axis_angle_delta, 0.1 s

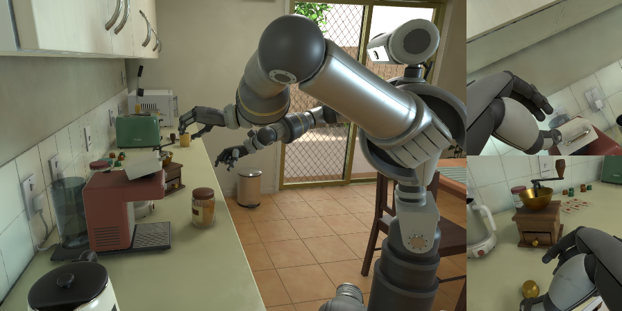R 667 -103 985, 20 71 -68, 96 -27 1, 33, tips 13 8 105, 13 70 105, 5 37 63, -9 34 55, -18 33 50. L 612 205 1187, 69 1 -73, -66 -42 -63, 20, tips 13 -23 104, 18 -56 105, 3 -55 105, -10 -56 102, -23 -58 92. Camera 172 880 1371, 40 -87 -30, -91 -42 1

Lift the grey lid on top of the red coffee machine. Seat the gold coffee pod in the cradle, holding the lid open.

right position: 1.8 -0.2 -3.0; rotation: 0.91 -0.21 -0.37 4.1; gripper: 3.3; thumb: 0.0 0.0 0.0; index: 0.0 0.0 0.0; middle: 0.0 0.0 0.0; ring: 0.0 0.0 0.0; little: 0.0 0.0 0.0
left position: 0.6 -1.1 -0.6; rotation: -0.18 -0.86 0.49 3.1; gripper: 1.9; thumb: 0.0 0.0 0.0; index: 0.0 0.0 0.0; middle: 0.0 0.0 0.0; ring: 0.0 0.1 0.0; little: 0.0 0.0 0.0
